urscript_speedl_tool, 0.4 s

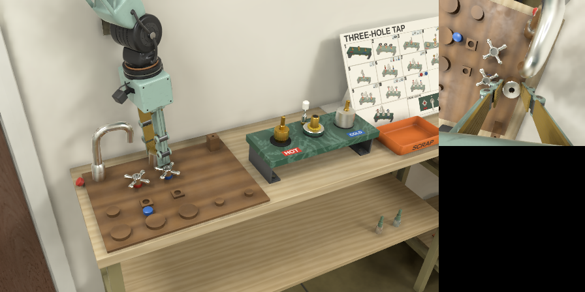R -162 683 949, 6 100 4, -57 0 82, 50. Camera 720, 0 57 82, 100 -1 0

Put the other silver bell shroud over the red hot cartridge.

speedl(in_tool([-0.039, -0.025, -0.071, 0.00, 0.00, 0.00]), a=5)
rq_move(199)
